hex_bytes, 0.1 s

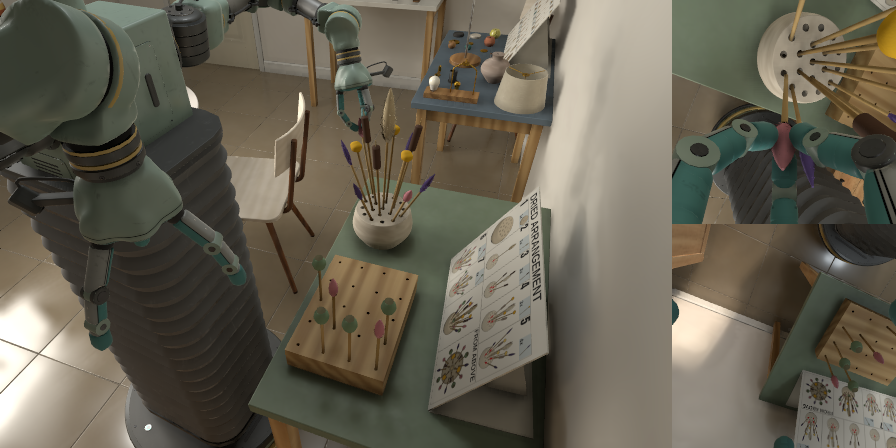R -203 364 331, 0 100 0, 45 0 89, 142, tips 0 -82 147, 71 41 147, -71 41 147. L 43 583 1044, 16 91 -38, 59 -39 -71, 11, tips 0 13 146, 11 -7 147, -12 -7 147. Base. Camera 862, -2 66 75, 100 4 0

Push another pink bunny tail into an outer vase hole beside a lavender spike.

8008008008008008000008008008008008008008008008008097F682A800800800FFF800800800800800800800800800800800800
